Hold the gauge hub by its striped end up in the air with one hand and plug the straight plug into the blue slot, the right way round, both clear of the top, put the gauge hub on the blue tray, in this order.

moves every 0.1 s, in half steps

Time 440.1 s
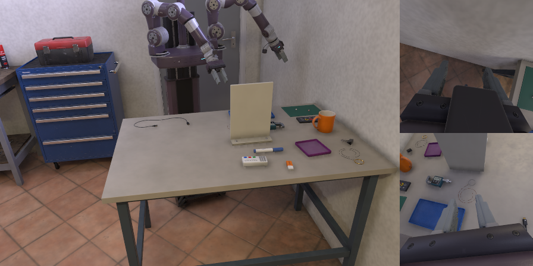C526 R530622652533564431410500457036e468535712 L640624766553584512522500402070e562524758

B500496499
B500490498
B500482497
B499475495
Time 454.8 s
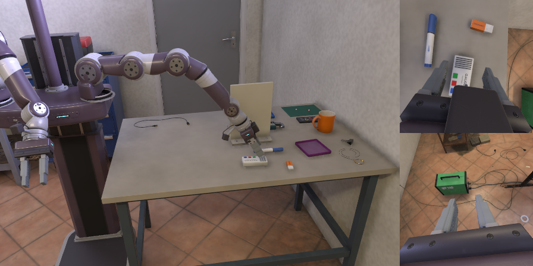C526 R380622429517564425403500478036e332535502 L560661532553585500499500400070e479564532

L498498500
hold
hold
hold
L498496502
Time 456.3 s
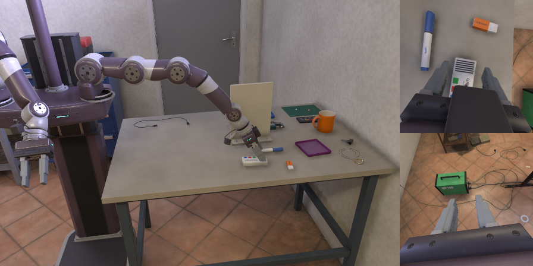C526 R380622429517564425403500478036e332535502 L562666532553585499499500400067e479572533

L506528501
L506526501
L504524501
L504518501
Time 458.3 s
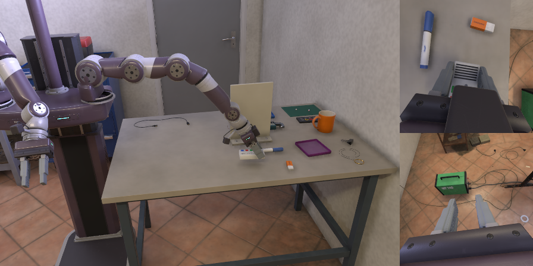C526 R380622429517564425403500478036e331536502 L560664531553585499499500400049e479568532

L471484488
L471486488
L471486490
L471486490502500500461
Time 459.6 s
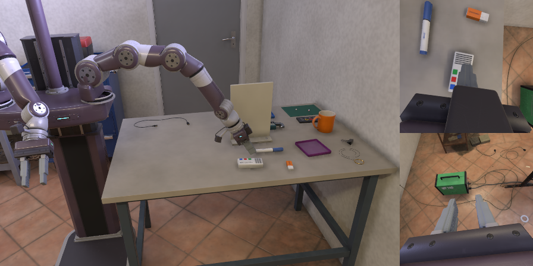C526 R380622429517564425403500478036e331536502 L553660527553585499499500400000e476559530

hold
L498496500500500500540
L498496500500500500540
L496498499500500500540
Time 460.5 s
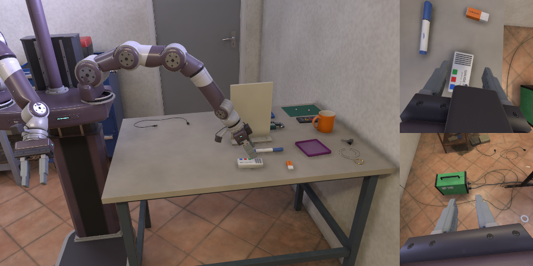C526 R380622429517564425403500478036e331536502 L553660527553585499499500400068e476559530

L506510503
L511522506500502502500
L515534506499502504500
L515538506499502504500
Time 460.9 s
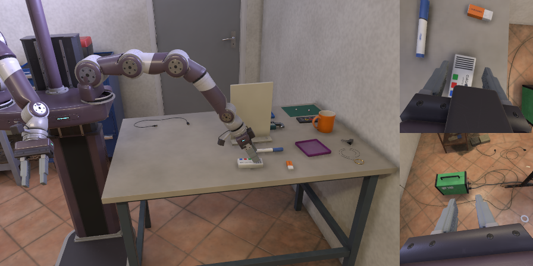C526 R380622429517564426403500478036e331536502 L556666528551586499498500400068e478564530

L514534504500502502500
L508528503
L506524501
L504520501
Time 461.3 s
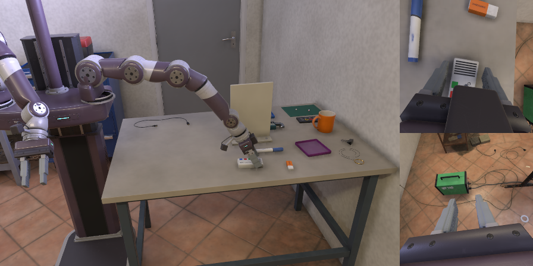C526 R380622429517564425403500478036e331536502 L558673529550587499498500400068e478574531

L502516500
L502508500
hold
hold
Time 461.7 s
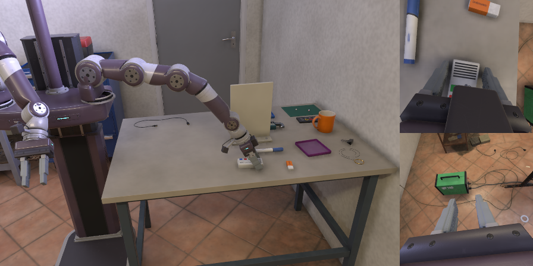C526 R380622429517564425403500478036e331536502 L559675529550586499498500400068e478578531

L496498501500500500460
L496498501500500500460
L496498499500500500460
L498498500500500500490
L498498500500500500490
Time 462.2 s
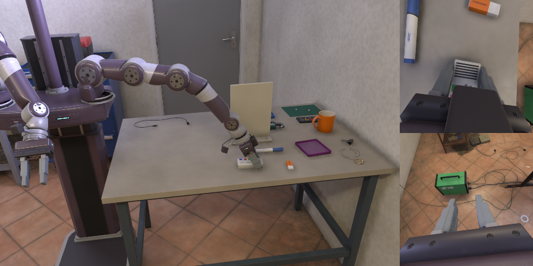C526 R380622429517564425403500478036e331536502 L559675529550587499498500400049e478578531

L498492502500500500490
L498480502
L490460499
L477440493
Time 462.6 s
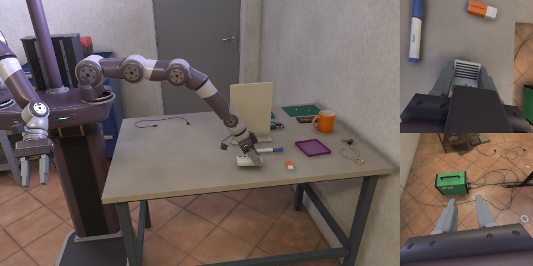C526 R380622429517564425403500478036e331536502 L558671529550586499498500400049e478573531

L465440491
L459458490
L459474488
L458478486
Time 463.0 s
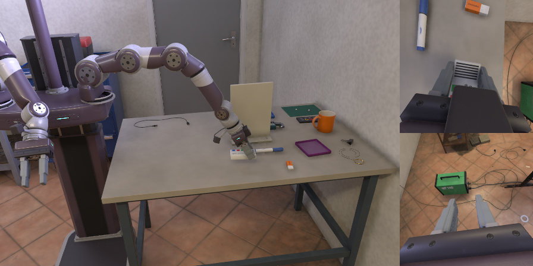C526 R380622429517564425403500478036e331536502 L550662526550587498497499400049e477558529

L450476483
L438470479
L426466477e424480483
L413462476e425462485
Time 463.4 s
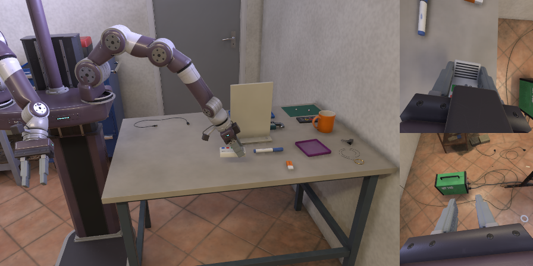C526 R380622429517564425402500478036e331536502 L537655522550586499497500400049e465553527

L409460473
L413462476
L420464479
L440474483
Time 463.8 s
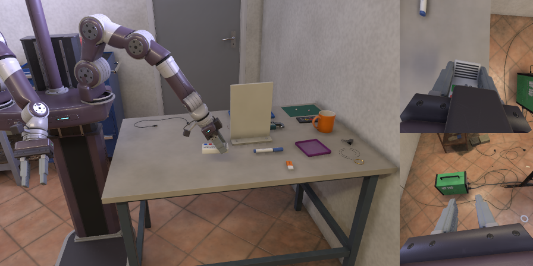C526 R380622429517564425402500478036e331536502 L520648517550586499498500400049e448545525

L461484488
L479492493
L490496499500500500500
hold
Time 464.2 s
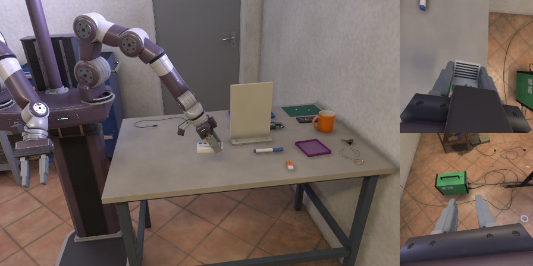C526 R380622429517564425403500478036e331536502 L516647516550587499497500400049e443543525

hold
hold
B498500500
B493499500
B487498500
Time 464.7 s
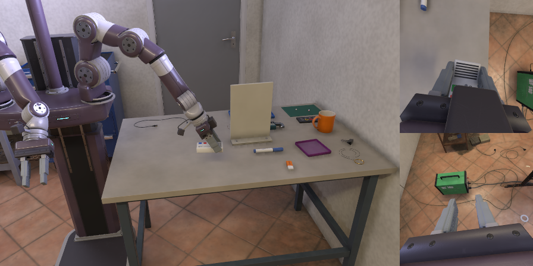C526 R380623431517565426403500478036e331536503 L516647517550587499497500400049e442543526

B481497500
B475497500
L497496504 B469496500
B464495499
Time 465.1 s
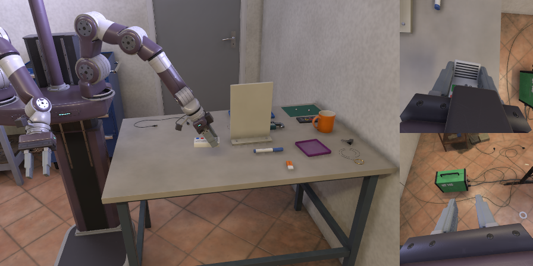C526 R376622442517565426403500478036e328536514 L513647529550587499497500400049e440543536

B459494499
B454493500
B448492500
B444492499
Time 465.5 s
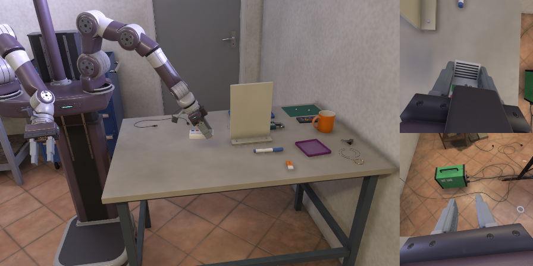C526 R371622459517565426402500478036e323536533 L508647546550587499497500400049e434543555

B441492499
B437491500
B434491500
B431490499
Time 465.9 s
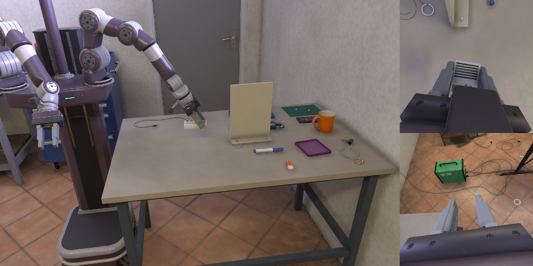C526 R363622489517565426402500478036e316536559 L500647575550587499497500400049e428543581

B430490499
B428490499
B427490500
B427489500
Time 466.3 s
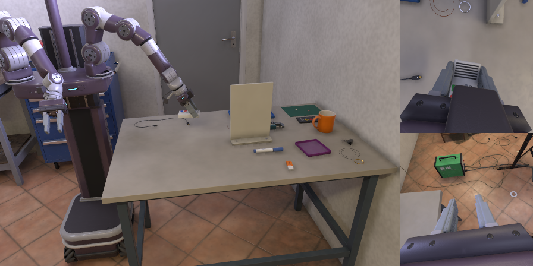C526 R356622516517564425402500478036e308536589 L493646602550587498497500400049e420543611

B426489499
B427490499
B428490499
B430490500
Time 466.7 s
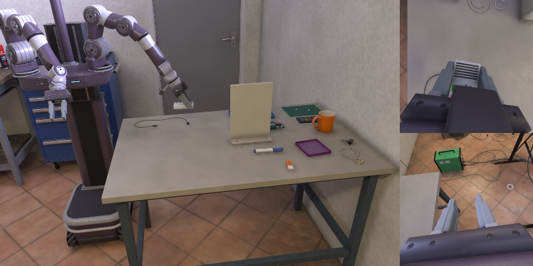C526 R347622551517564425402500478036e300536620 L483646636550587498497500400049e411543642

B433491500
B435491499
B438491499
B442492500
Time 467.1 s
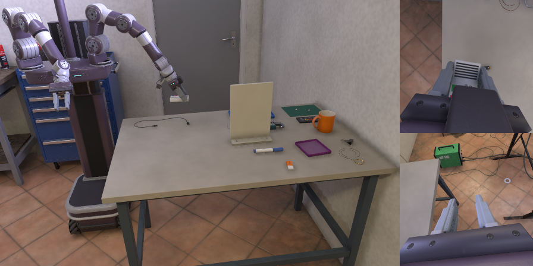C526 R339622578516564425402500479036e292536647 L476646663550587498496500400049e404543669

B445492500
B450493499
B455493499
B460494500
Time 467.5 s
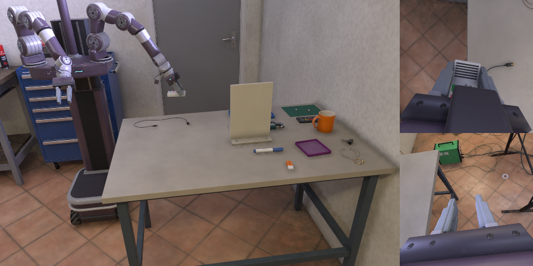C526 R334622598516564425402500479036e287536669 L471646683550587498496500400049e399543691

B465495500
B470496500
B477497500
B483498500
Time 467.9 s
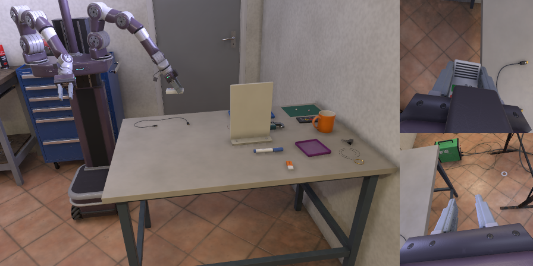C526 R331622610516564425402500479036e284536682 L468646695550586498496500400049e395543704

B489498499
B494499499
B499503500
B500511501
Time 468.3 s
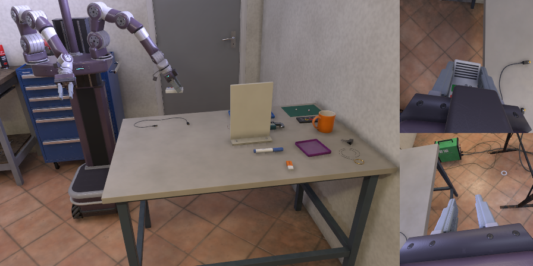C526 R330622612516564425402500479036e283536685 L468646697550586498496500400049e395543706

B500520501
B500530501
B500538501
B499545501
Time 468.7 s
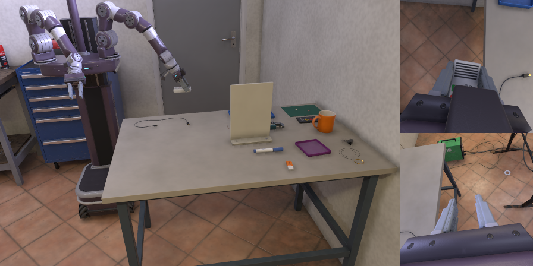C526 R345622613517564425402500478036e295536686 L482646699550586498497500400049e407543708

B499552502
B499557502
B499561502
B499564502
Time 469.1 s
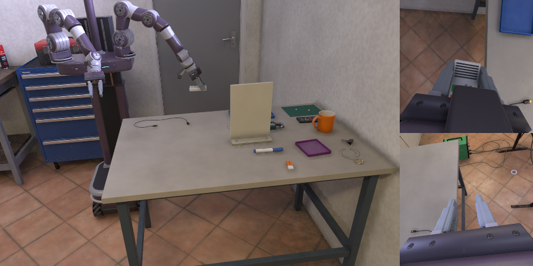C526 R371622617517564425402500478036e319536689 L507646703550587499497500400049e431543712

B499565502
B499565502
B499564502
B499561502
